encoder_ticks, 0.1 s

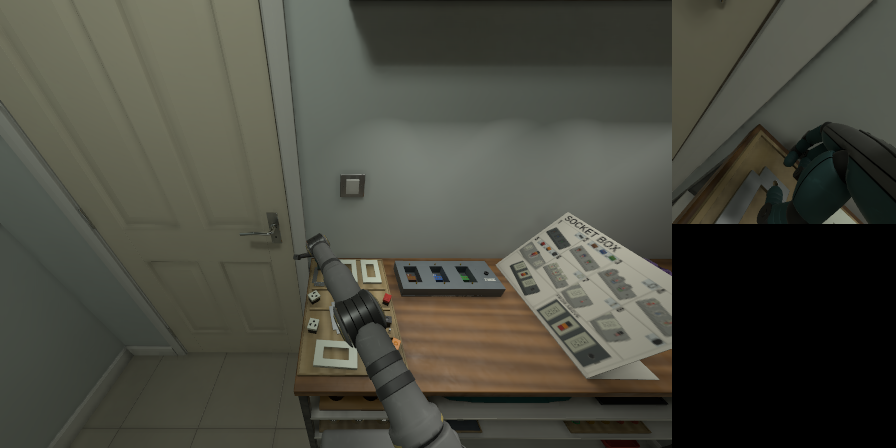R joints -28 68 -15 40 -6 40 34, 684 219 28, -1 0 -100, 100 -8 -1, 15, tips 14 20 90, 14 59 91, 5 37 63. Torso joints 536. Base. Camera 29 159 677, 82 0 -57, 0 -100 0
1731,2822,1877,2503,1981,2508,2435,15,14,20,90,14,59,91,5,37,63,536,0,0,2048

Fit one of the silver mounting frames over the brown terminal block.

1730,2828,1876,2510,1981,2494,2439,16,15,20,90,14,59,91,5,37,63,536,0,0,2048
